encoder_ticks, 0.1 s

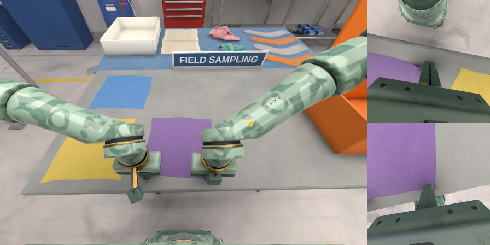R joints 112 17 -123 132 -121 71 96, 308 -75 13, 1 0 -100, -2 -100 0, 0. L joints 100 33 -113 136 -132 88 79, 312 115 13, 1 0 -100, 1 100 0, 2. Torso joints 289. Base. Head 0 52. Camera 161 0 468, 62 0 -78, 0 -100 0
3324,2245,645,3547,673,2857,3136,0,3185,2422,760,3591,541,3045,2944,2,289,0,0,2048,2048,2634

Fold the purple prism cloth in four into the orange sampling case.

3319,2242,645,3542,672,2855,3136,0,3181,2419,760,3586,540,3042,2944,6,289,0,0,2048,2048,2634
